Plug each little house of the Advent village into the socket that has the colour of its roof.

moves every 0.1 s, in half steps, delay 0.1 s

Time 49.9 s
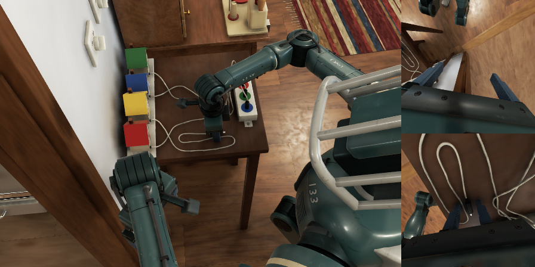C557 R500751410508600500499500600035e560702449 L467692324499600501447500415110e491638252

hold
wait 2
R500496500
R500494500
hold
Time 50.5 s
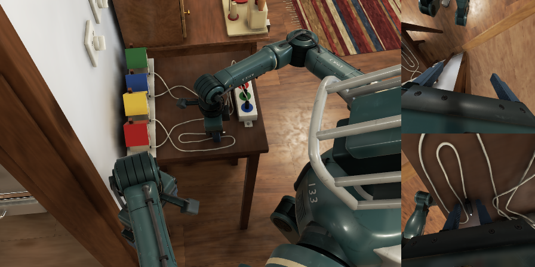C557 R500751410509600500499500600035e559702449 L467692324500600501447501415110e491638252

hold
hold
R500500500500500500464
hold
hold
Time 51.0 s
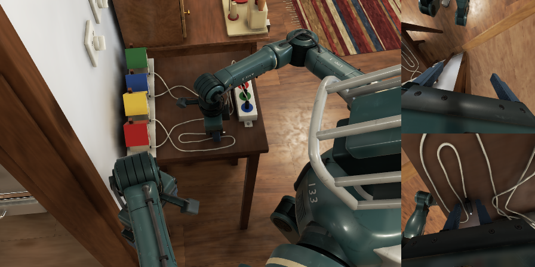C557 R500750410509600500499500600030e559702449 L467692324500600501447500415110e491638252

hold
hold
hold
R499488502498498504500
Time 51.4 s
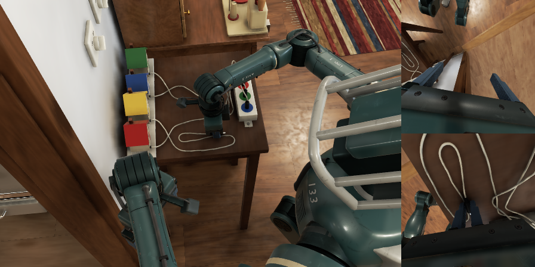C557 R500750410509600500499500600012e559702449 L467692324500600501447500415110e491638252

R499466502497496512500
R499442502494496522500
R501424503493494528500
R502410505492492530500
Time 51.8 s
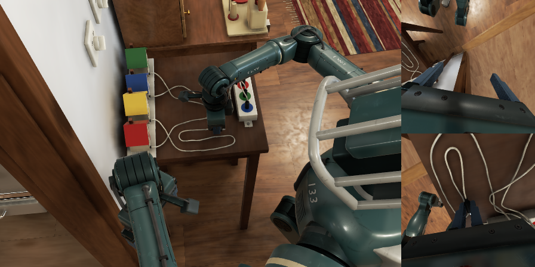C557 R500743411499600498497502600012e563699451 L467692324500600501447501415110e491638252

R502402505492492531500
R501398507492492531500
R503396508492492531500
R507408514492494530500
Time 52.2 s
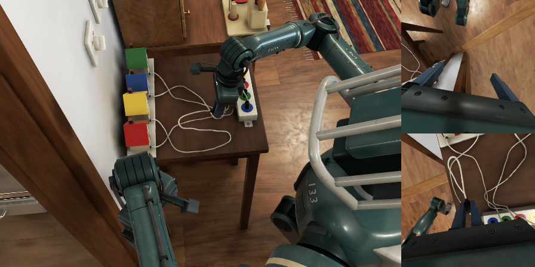C557 R500721412476597491490507599012e573693456 L467692324500600501447501415110e491638252

R511422528492494530500
R520446547492492530500
R529470565493492528500
R535488579492494525500
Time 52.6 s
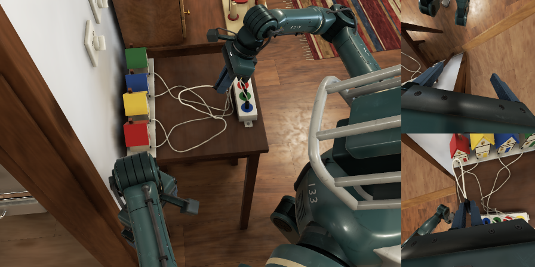C557 R503704418455588484482509598012e586691459 L467692324500600501447501415110e491638252

R539498585492494525500
R542500589494494526500
R543500591494494526500
R541500591494494526500
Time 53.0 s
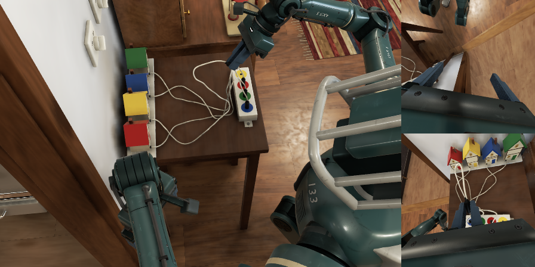C557 R511702437439576477476510597012e611695459 L467692324500600501447501415110e491638252

R542500589494494526500
R539506581494494526500
R532518568493492528500
R522538546492492530500
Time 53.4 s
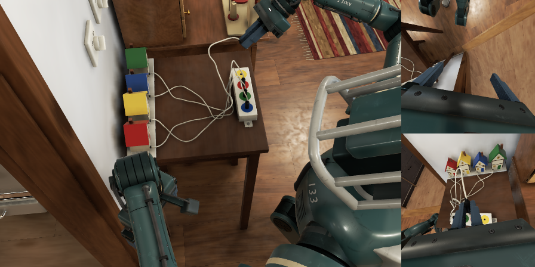C557 R520703456426561470470509595012e630692453 L467692324500600501447501415110e491638252

R512556526493492532500
R506570512493492532500
R503578504493492532500
R498578499493492534500
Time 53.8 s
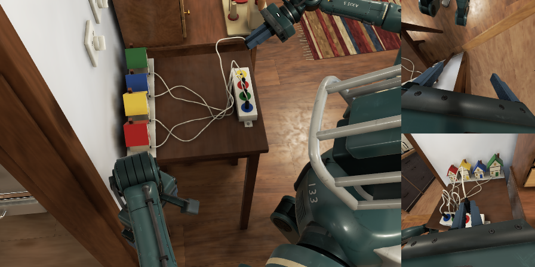C557 R524714463416540462462507592012e637689450 L467692324500600501447501415110e491638252

R492572494493492534500
R486560491494492531500
R481542489495494524500
R483526490498496514500
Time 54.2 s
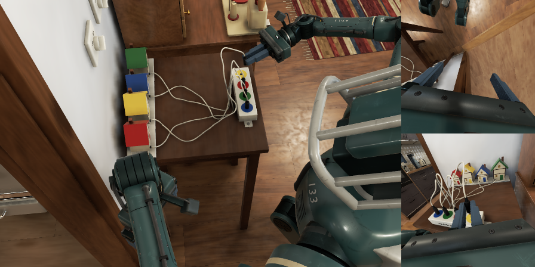C557 R522730463412516456456502590012e632696452 L467692324500600501447501415110e491638252

R490512493499498506500
hold
hold
hold
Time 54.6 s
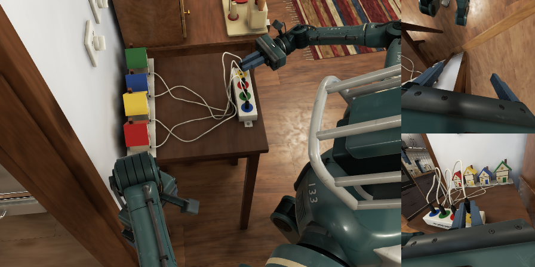C557 R520734461412509454454500589012e630700453 L467692324500600501447501415110e491638252

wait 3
R500502500
R500506500499500502500
R501510498
R500512500
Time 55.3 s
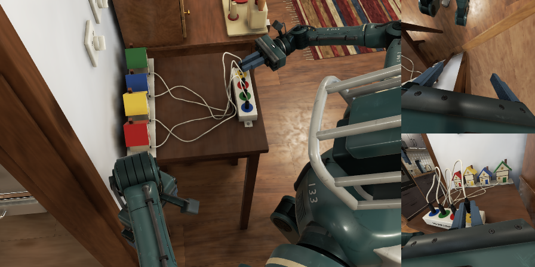C557 R520735461411509454454500589012e629700453 L467692324500600501447500415110e491638252

R500512500
R500512500502500501500
R502512501
R502514501
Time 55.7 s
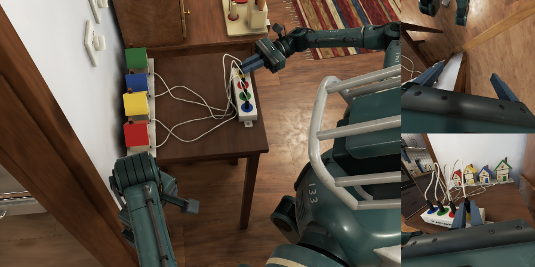C557 R520737461411508454454499589012e629702453 L467692324500600501447501415110e491638252

R503516499
R502518501e497500501
R502522501e497498501
R503526499e497502501
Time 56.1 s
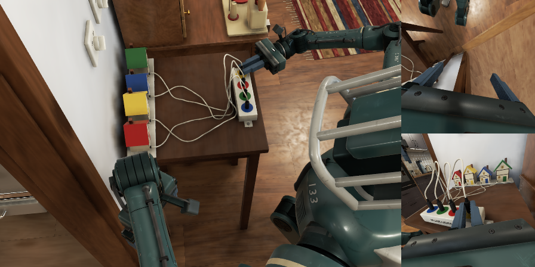C557 R520738461411506454454499589012e628702453 L467692324499600501447501415110e491638252

R503530499e497504501
R503526499
R503532499501500494500
R503538499
